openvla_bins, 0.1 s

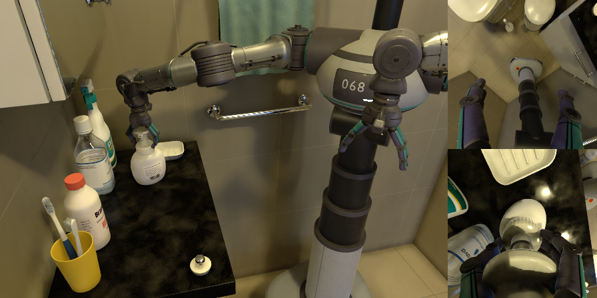R -214 -15 876, 3 85 52, 99 4 -13, 41, tips 0 -27 95, 8 25 96, -8 25 96. L 252 10 551, 3 85 52, -84 -26 48, 83, tips 0 50 96, 8 -49 97, -8 -49 97. Camera 555, -4 -85 -52

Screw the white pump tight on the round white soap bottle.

129 128 128 128 128 128 81 128 129 127 128 127 128 128 127 127 128 128 128 128 128 128 255 128 128 128 128 128 128 128 128 128
